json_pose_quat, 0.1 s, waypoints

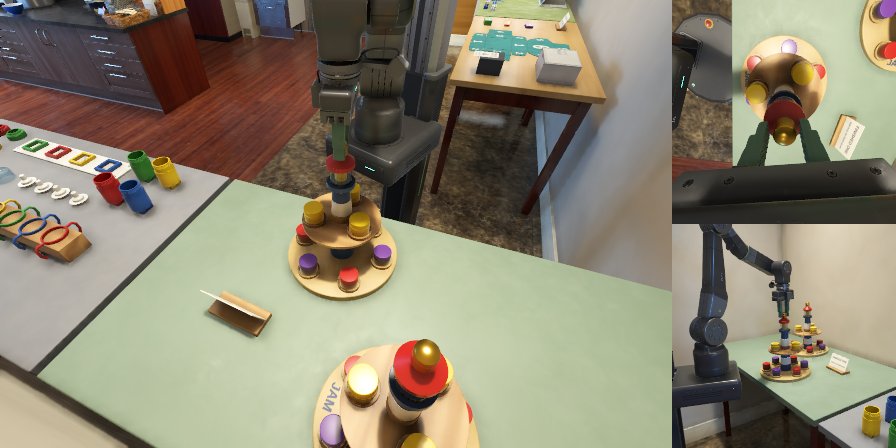R 422 167 312, 0 0 -100, 85 53 0, 35. Base. Camera 800 498 626, -51 -48 -72, -66 75 -3
{"arm": {"position": [0.422, 0.167, 0.312], "rotation": [0.002, 0.485, 0.874, 0.000], "gripper": 0.035}, "base": [0.000, 0.000, 0.000]}

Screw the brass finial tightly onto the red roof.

{"arm": {"rotation": [0.002, 0.182, 0.983, 0.001]}, "base": [0.000, 0.001, 0.000]}
